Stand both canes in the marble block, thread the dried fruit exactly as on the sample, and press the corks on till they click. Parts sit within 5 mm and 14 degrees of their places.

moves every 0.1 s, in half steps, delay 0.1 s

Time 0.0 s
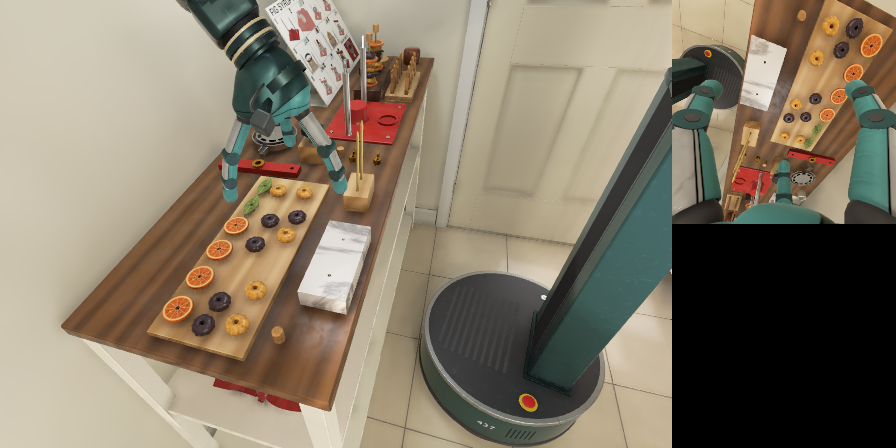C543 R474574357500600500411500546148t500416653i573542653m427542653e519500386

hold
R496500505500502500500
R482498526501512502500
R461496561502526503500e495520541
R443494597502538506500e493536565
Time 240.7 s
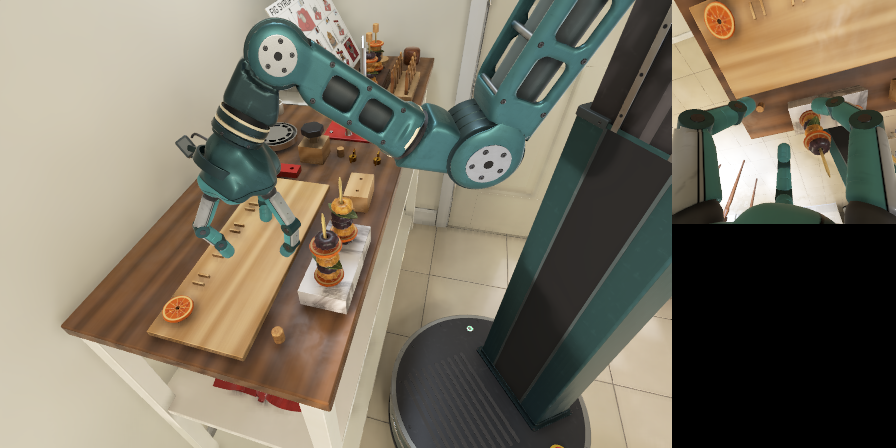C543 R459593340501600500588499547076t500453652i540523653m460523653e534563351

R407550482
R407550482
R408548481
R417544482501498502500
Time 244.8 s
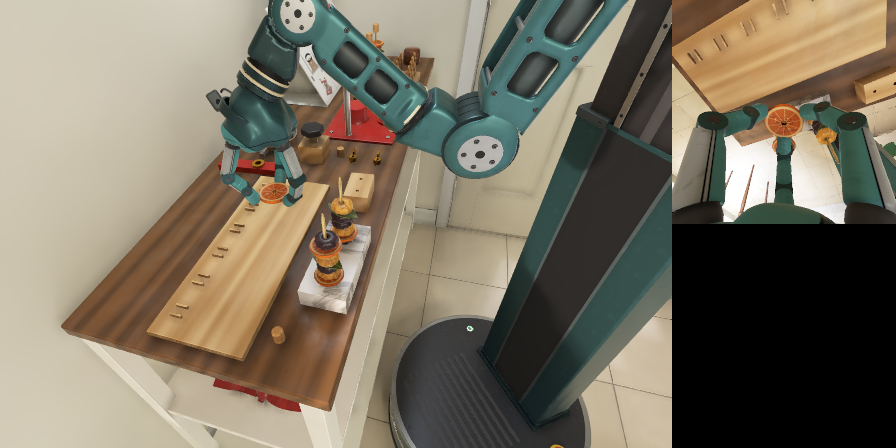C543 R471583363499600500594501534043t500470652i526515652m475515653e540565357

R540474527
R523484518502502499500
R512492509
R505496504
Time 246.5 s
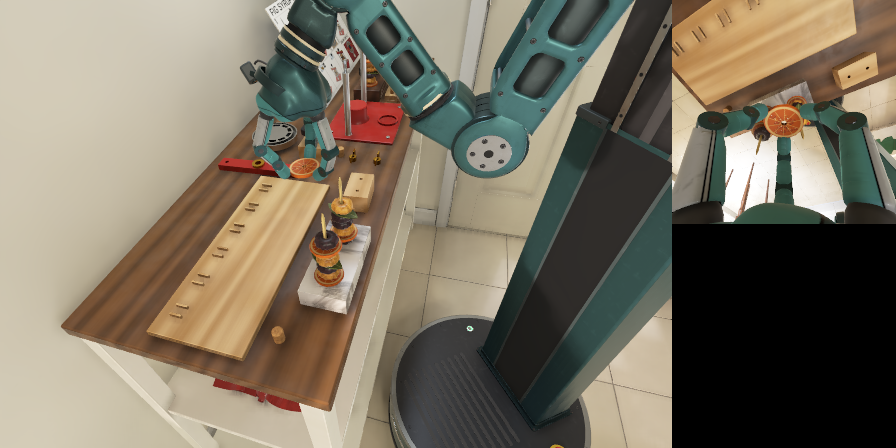C543 R481579367499600500595501532043t500470652i526515652m475514652e546567358

R552500496i494494498m506494498
R543502498t500507497i494494497m507494497
R528506497i494494497m507494497
R515508496i494494497m507494497
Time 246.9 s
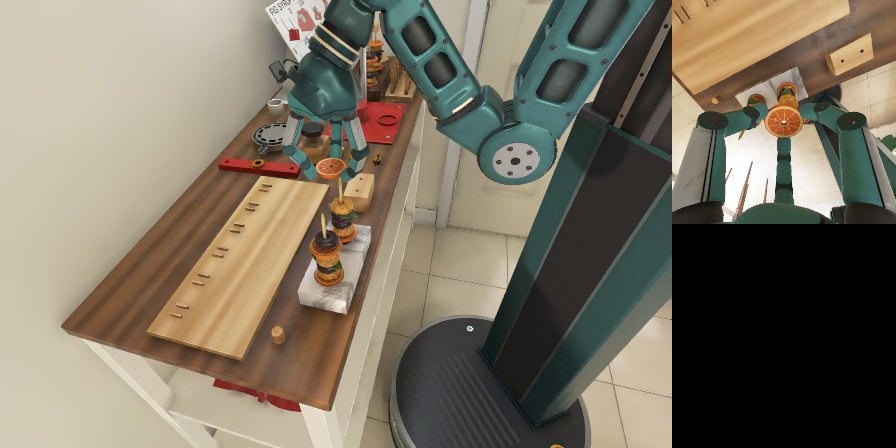C543 R491579366499600500595501532043t500470652i526515652m475514652e553568356

R507512500t500506498i493494498m507494497
R503516500i493494498m507494497
R500522500i493494498m507494497
R500526500i493494497m507494497
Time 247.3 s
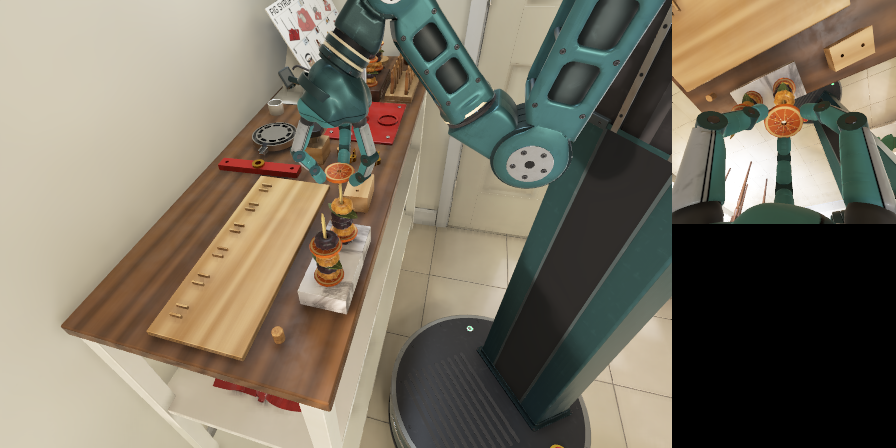C543 R493582365499600500595500532043t500470652i526515652m475514652e557569355

R500538500i493494497m507494497
R498548501i493494497m507494497
R497546500i493494497m507494497
R499538498i493494497m507494497
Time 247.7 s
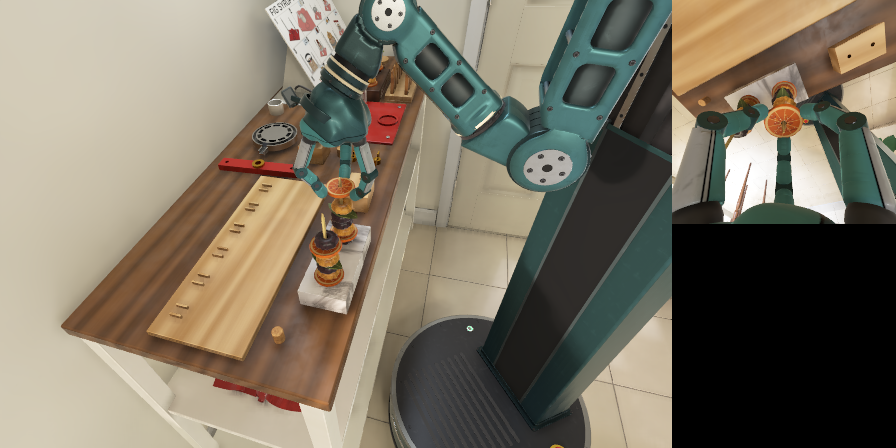C543 R493591366500600500595500532043t500470652i526515652m475514652e562569353

R500522500i493494497m507494497
Ri493494497m507494497
Ri493494497m507494497
Ri493494497m507494497
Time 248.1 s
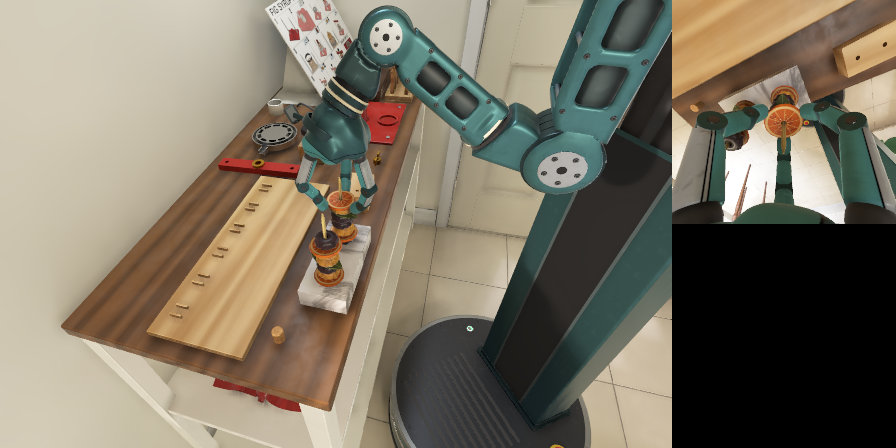C543 R492595366499600500595500532043t500470652i526515652m475514652e564569352

Rt500504498i495496498m505496498
R500498500t500501500i498498500m502499500
R500494500t500499500i501500500m499500500
R500482500t500499500i501501500m499501500
R499466498t500498500i502501500m498501500
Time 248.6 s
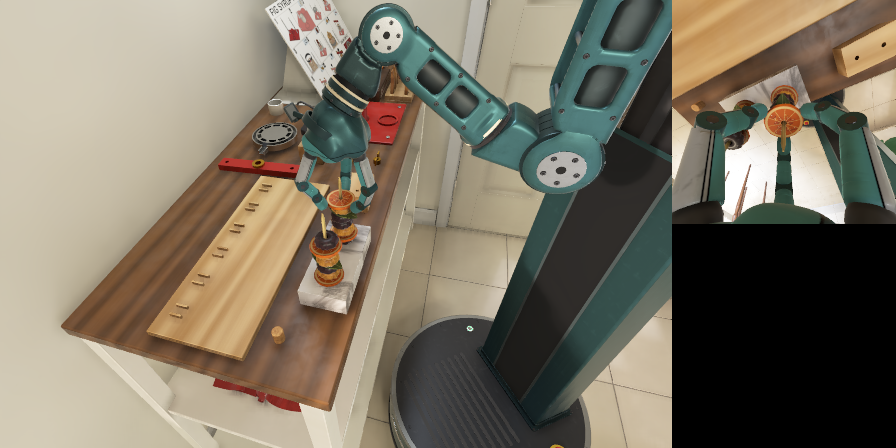C543 R493593365499600500595501532046t500468652i527516653m474515653e563569353

R494444492500498500500t500498500i502501500m498501500
R487430480500494500500t500495500i504502500m495503500
R474442452499492498500t500496500
R459466425499490498500
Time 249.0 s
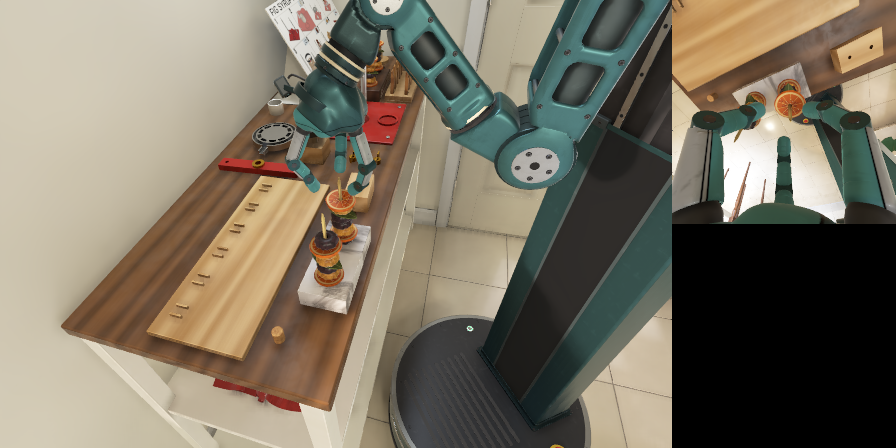C543 R489581360499600500594501535054t500464652i531518653m470517653e553568355

R452496411500488500500m498501500
R449520408500488500500
R454546415500488500500
R458566424500486500500
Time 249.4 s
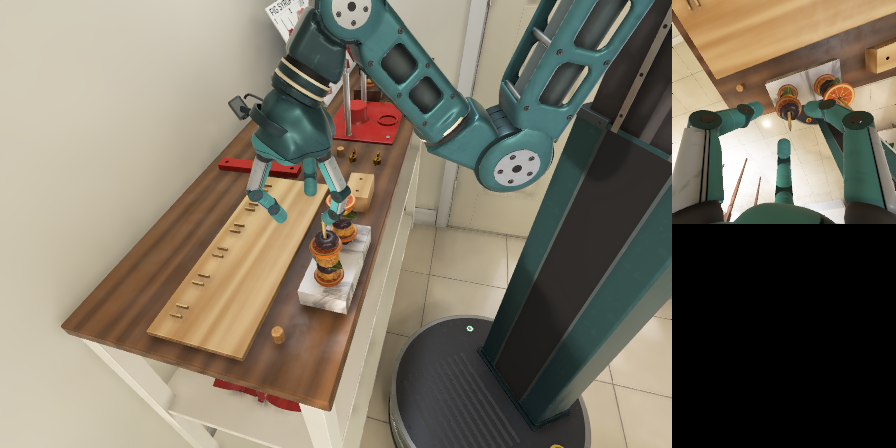C543 R479584342500600501590500543057t500463652i532518653m468518653e546567351

R464582435498488501500t500499501i501500500
R466586441498490501500
R471584447498492501500
R473574453498492501500
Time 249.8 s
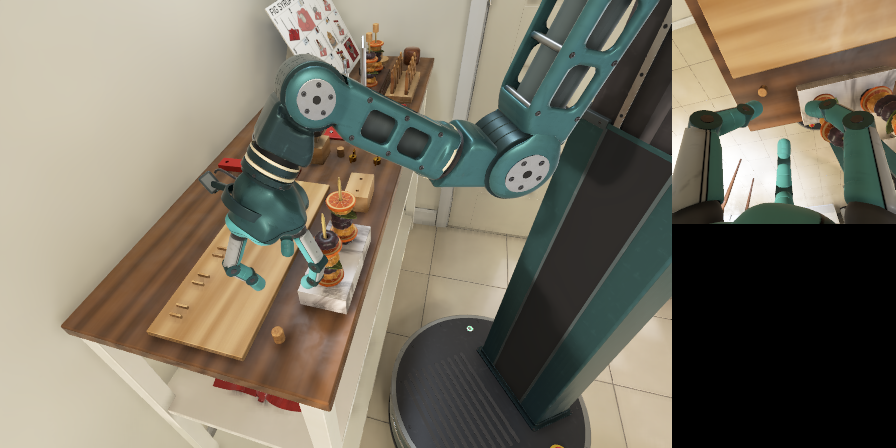C543 R471601328501600501586499551058t500462653i532519653m468519653e546567348

R479554466500494503500
R487534480500496503500
R496518491
R498508497
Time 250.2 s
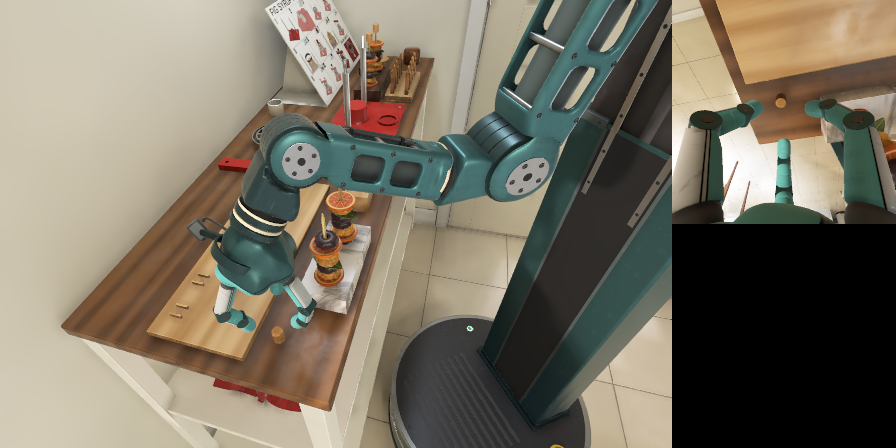C543 R468610323500600501584500554058t500462653i532519653m468519653e545567347

hold
hold
hold
R497514500t500506500i495497500m505497500
R497530500
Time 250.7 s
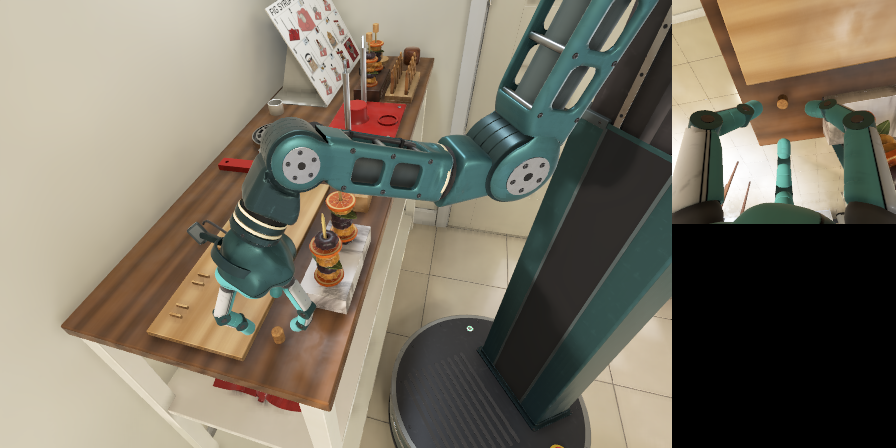C543 R467610323500600500585500553058t500462653i532519653m468518653e545567347

R497540500t500506500
R497542500t500506500i495497500m505497500
R497540500t500506500i495497500m505497500
R497534500t500506500
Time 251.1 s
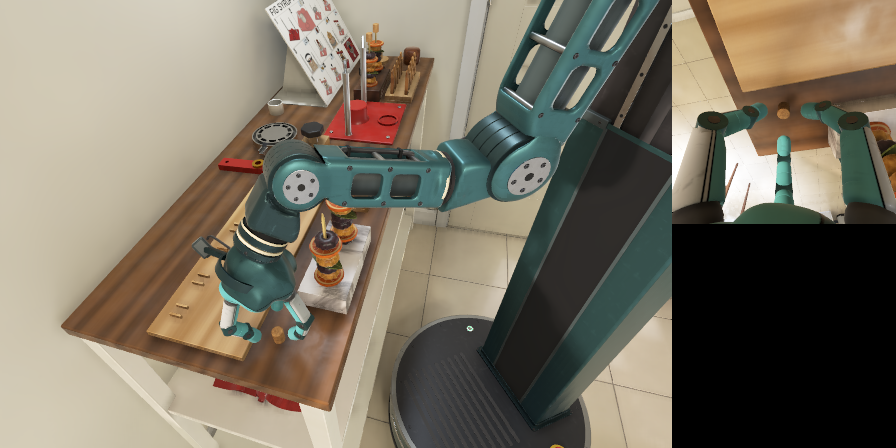C543 R467619323500600500585500553043t500471653i526515653m474515653e546567347

R500522500t500506500i495497500m505497500
R500512500t500506500i495497500m505497500
Rt500506500i495497500m505497500
Rt500506500i495497500m505497500
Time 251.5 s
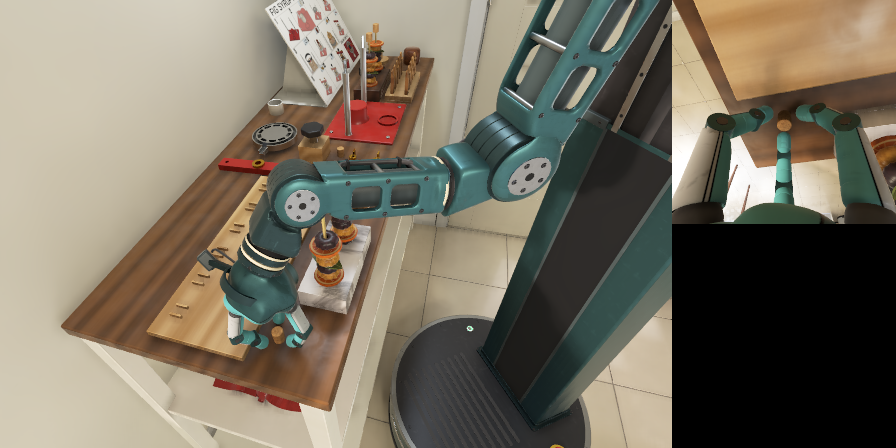C543 R466623323500600500585500553030t500478653i521512653m480512653e546567347

Rt500506500i495497500m505497500
Rt500506500i495497500m505497500
Rt500506500i495497500m505497500
Rt500506500i495497500m505497500
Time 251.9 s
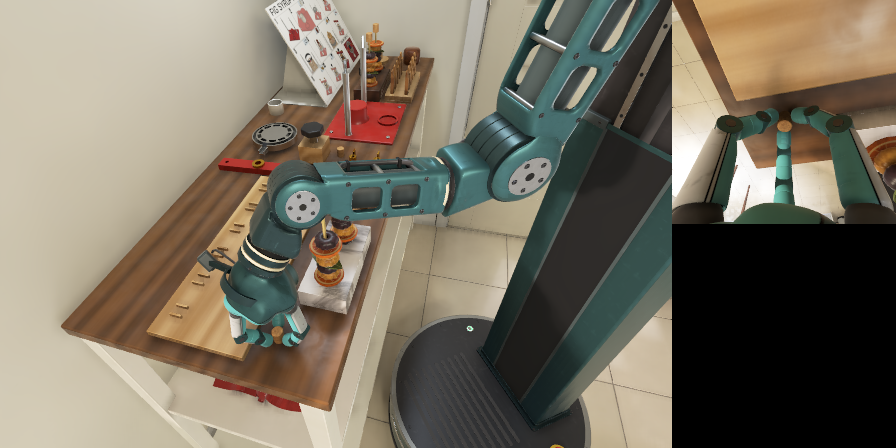C543 R466623322500600500585500553017t500485653i515509653m485509653e546567347

Rt500503498i497498498m503498498
R500498500t500506496i492495495m509495495
R500486500t500510493i487492491m514492491
R501468502t500511494i486492492m514492492
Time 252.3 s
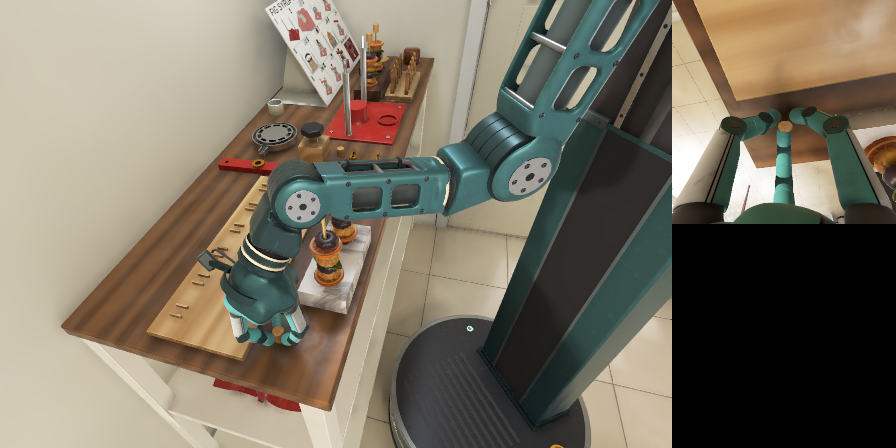C543 R467622323500600500585500553014t500487653i514508652m486508653e546567347

R508444507500502500500
R516426515
R527416527500506500500
R537412537499508498500
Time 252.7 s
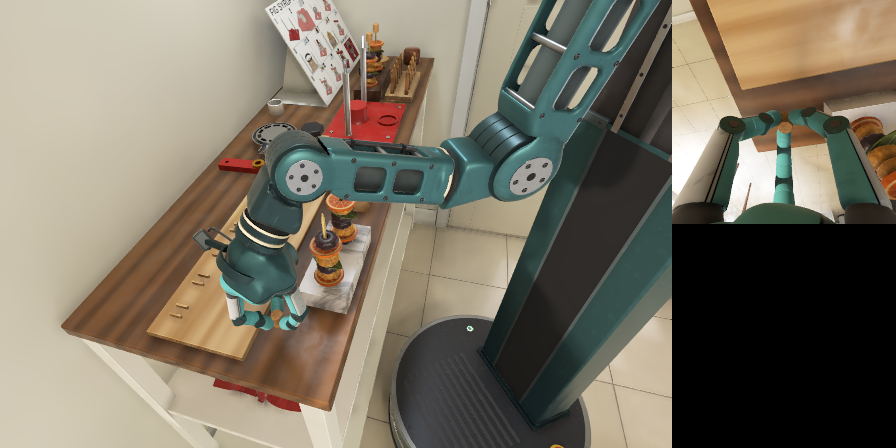C543 R469609325499600500585501552012t500487652i513508652m487508652e548567348

R540412540499508498500
R540410540502508499500
R540412540502510499500
R540414540500510497500
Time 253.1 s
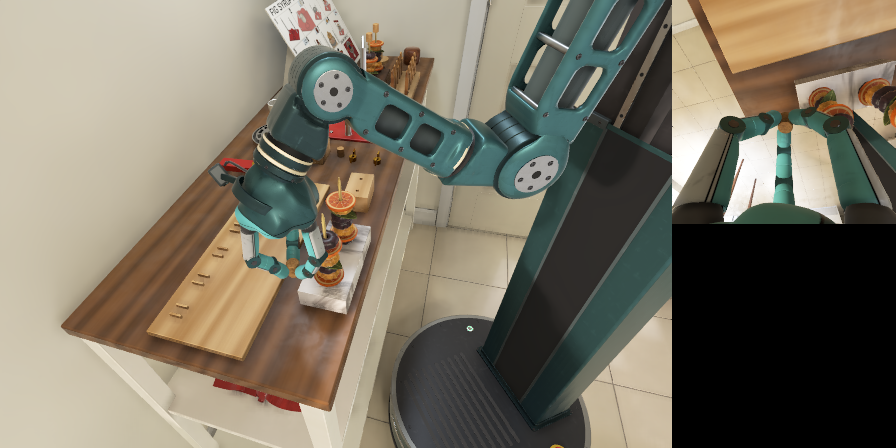C543 R478590333499600500588501547012t500487652i513508652m487508652e549568350

R541428542500506497500
R540446540500504497500
R531468532
R521486522
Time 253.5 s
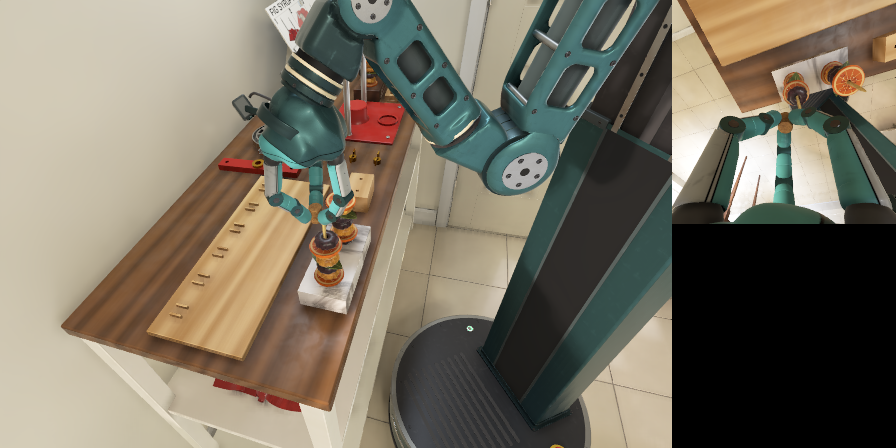C543 R486576342499600500591501542012t500487652i513508652m487508652e547567351

R512498513
R506500505
hold
R500500500500502500500
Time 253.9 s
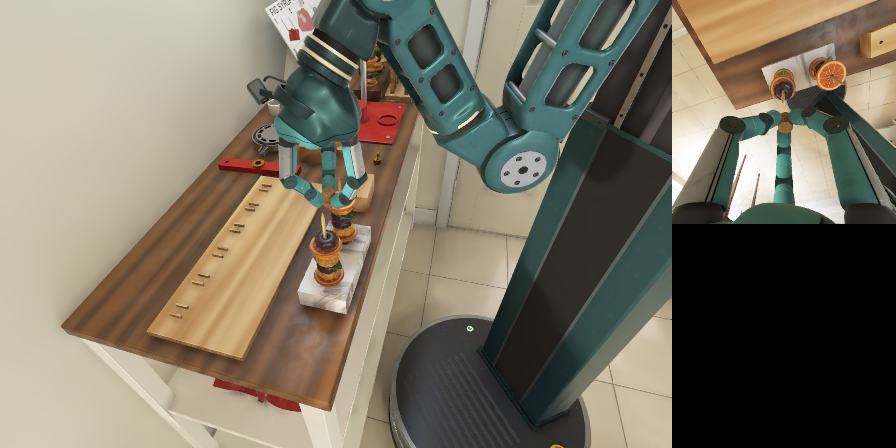C543 R489575344500600500591500542012t500487652i513508652m487508652e548567352

hold
hold
hold
R494504502
R486508505
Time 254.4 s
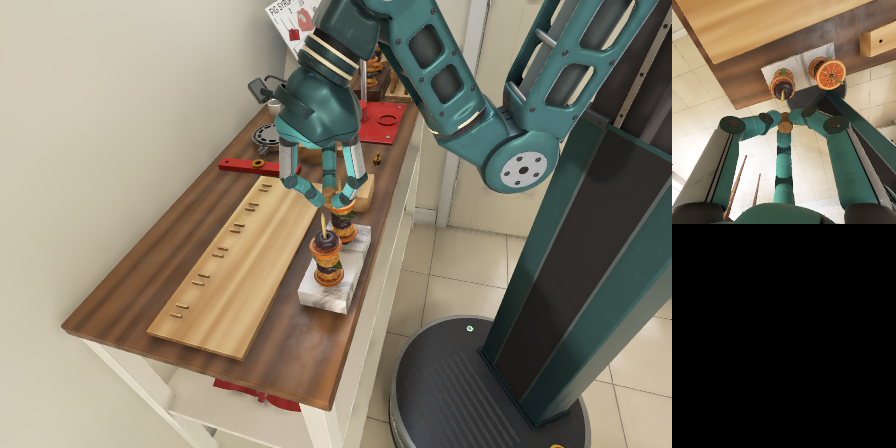C543 R489575344500600500591500541012t500487652i513508652m487508652e548567352

R485514506
R488518504
R494516502
R500514500
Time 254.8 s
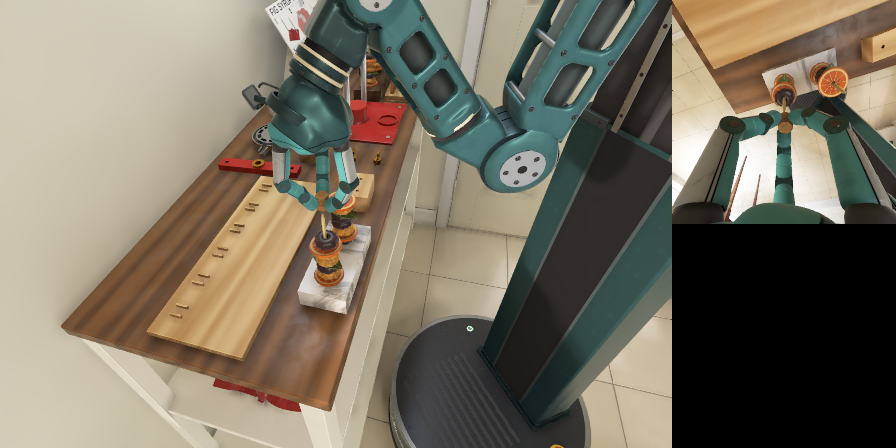C543 R486578345500600500591500542012t500487652i513508652m487508652e549568352

R500514500
R500514500
R500510500
hold
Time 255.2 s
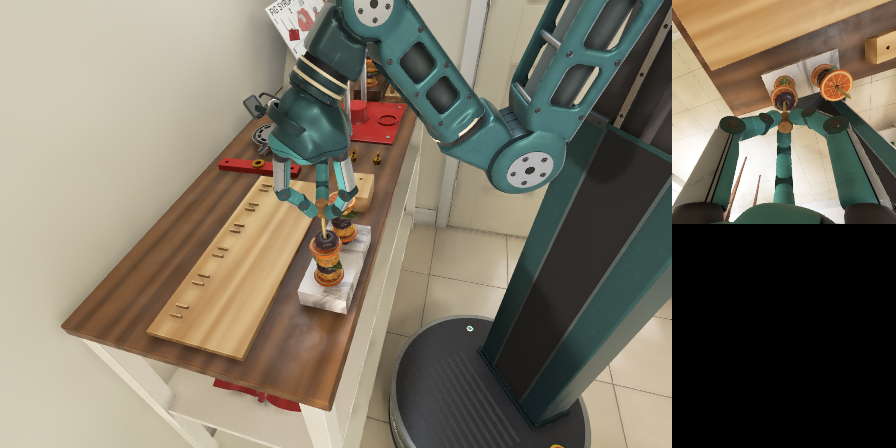C543 R486581345500600500591500541012t500488652i513508652m487508652e551568352

Ri487493493m514492492
hold
hold
R500504500t500517491i478488486m523487484
R498506501t500526483i467482474m533481472
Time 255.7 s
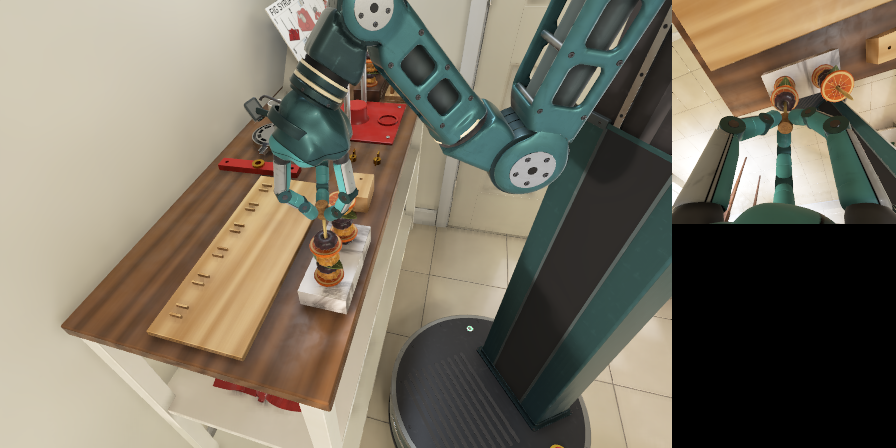C543 R486582345500600500591500542012t500488652i513507652m487508652e551568352

R498510501t500528481i465480470m536479468
R498512501i466481471
R500514500
R500516500
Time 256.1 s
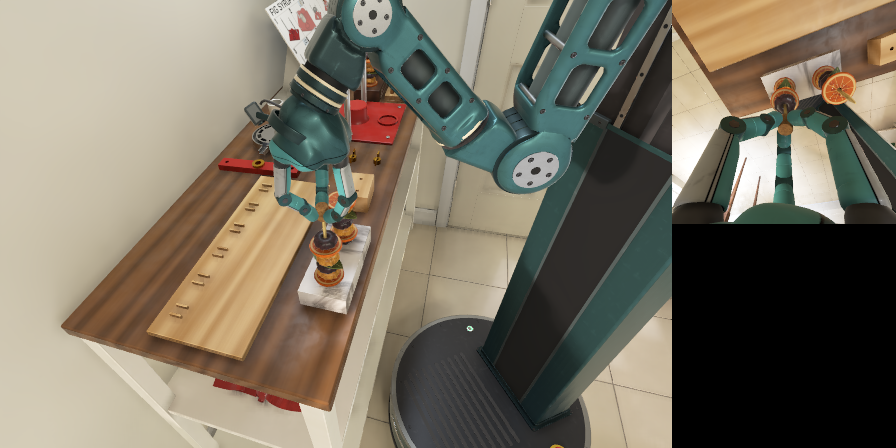C543 R486583345500600500591501542010t500489651i512507651m487508652e553568352

R500516500
R500514500
R500510500
hold
R500506500
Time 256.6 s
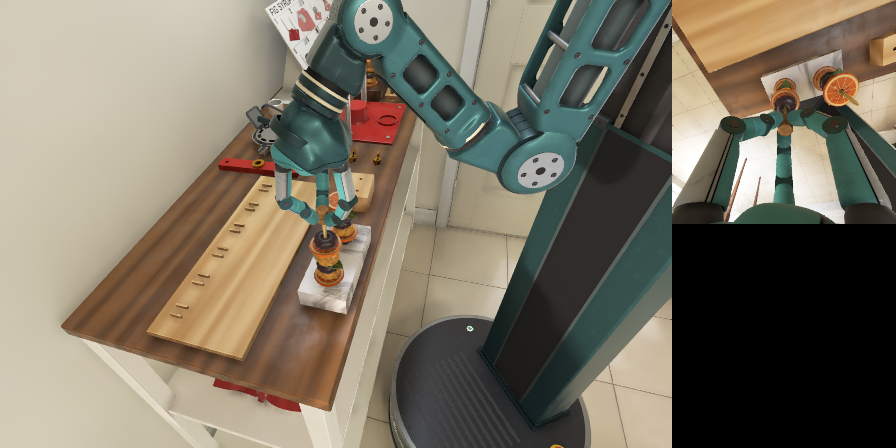C543 R486585345499600500591501541010t500489651i512507651m487508652e553568352

R500500500
hold
R497500500i467482472
R500498500
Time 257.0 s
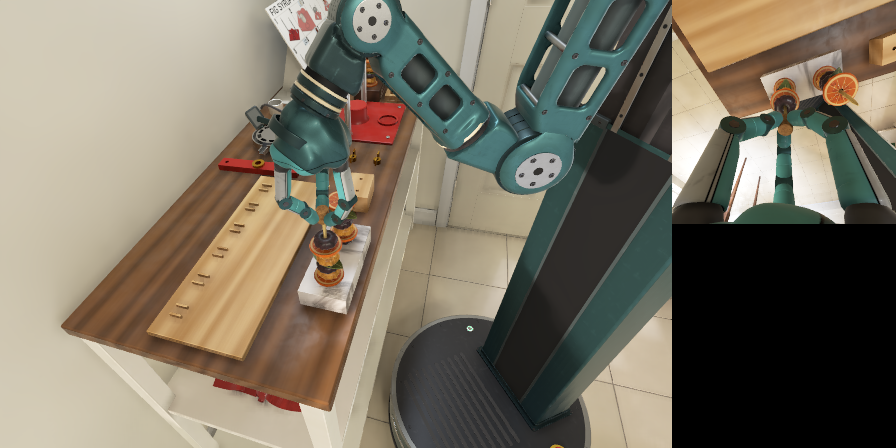C543 R486584345500600500591500542010t500489651i512507651m487508652e553568352

Ri467482472
Rt500526483i467482472
Ri467482472
Ri467482473
R500506500i467482473
R500510500i467483473m536479468
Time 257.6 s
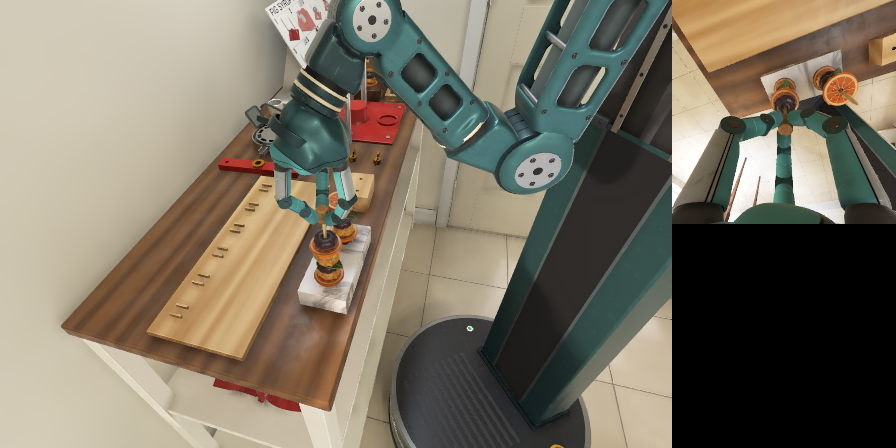C543 R486584345500600500591500541010t500489651i512507651m487508652e553568352

R500514500i467483473
R500518500i467483473
R503520500t499526483i467483473
Rt500527481i467481471m535480470
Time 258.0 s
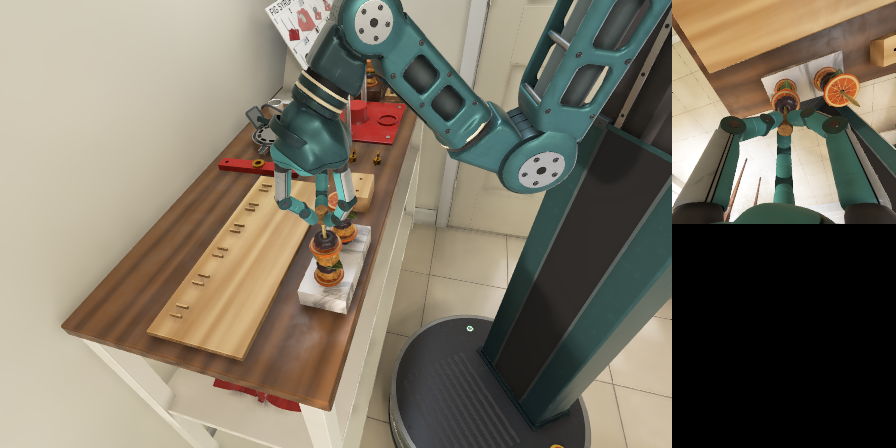C543 R486585345499600500591501541009t500489651i511507650m487508651e554568352

R500520500
R500518500
R500512500
R501506502
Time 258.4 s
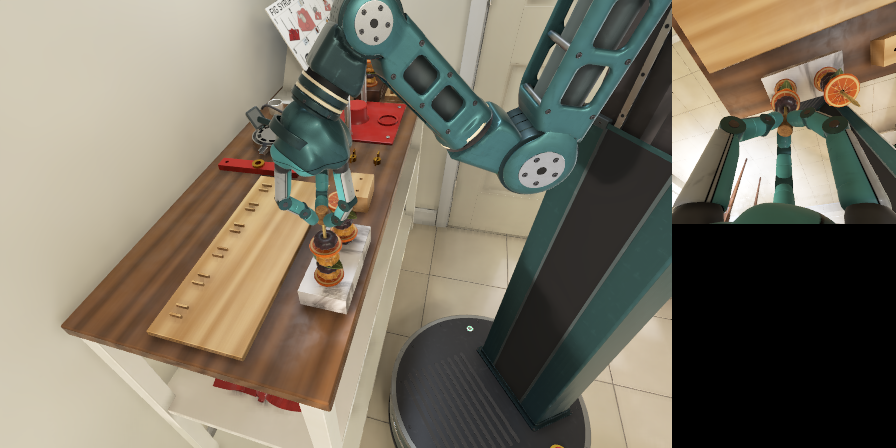C543 R486585345499600500591501541009t500490650i511506650m487508651e553568352

R500504500
R500500500
R502498499
hold
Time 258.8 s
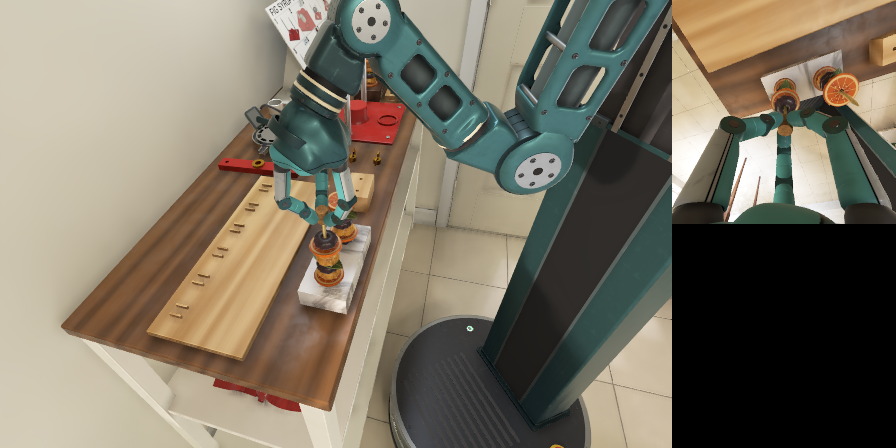C543 R486584345500600500591500541009t500490651i511506650m487508652e553568352

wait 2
Rt500521487i474485481m529484479
R498498501t500507496i490494495m511494495
Rt500499500i500500501m500500501
R500498500t500499500i501500500m499500500
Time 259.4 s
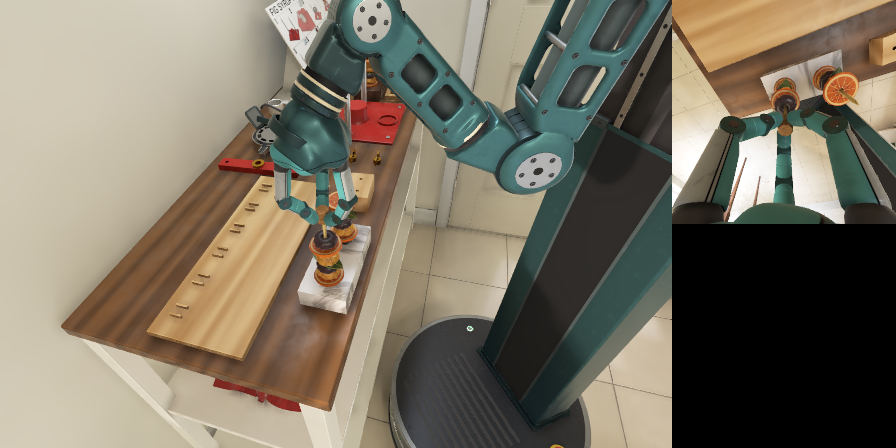C543 R486584345500600500591500541011t500488651i512507651m486508652e553568352

Rt500499499i501500499m499501499
Rt500499500i501500499m499501499
Rt500494500i504502499m496502499
Rt500491501i506504500m495503500
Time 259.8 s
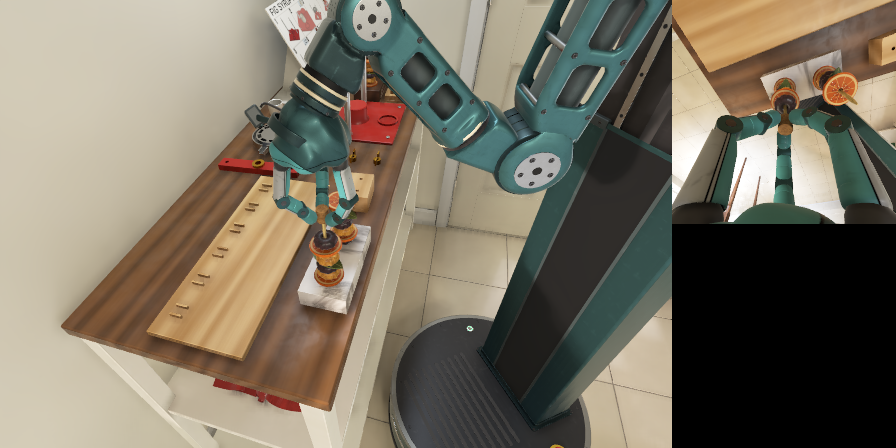C543 R486584345500600500591500541016t500486651i514508651m484509652e553568352

Ri506503501
Ri503502502m498501501
hold
hold
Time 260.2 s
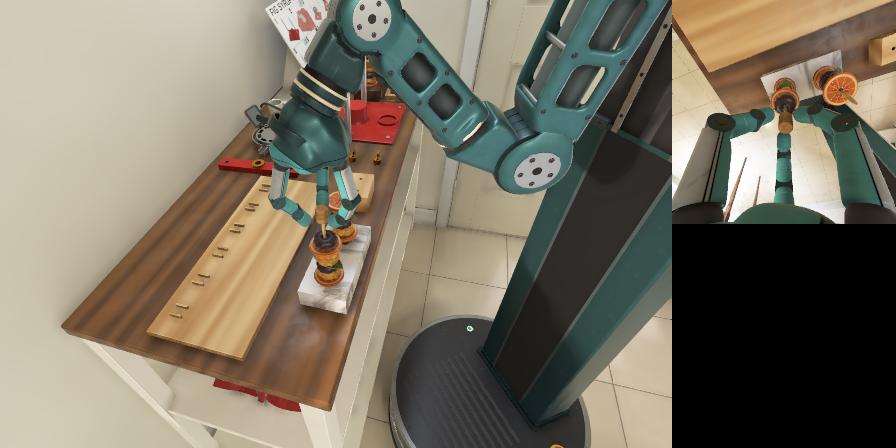C543 R486584345500600500591500541029t500477652i520511653m480512653e553568352

R500496500
R500484500
R500470503
R497450512500506500500
R491436529500514500500
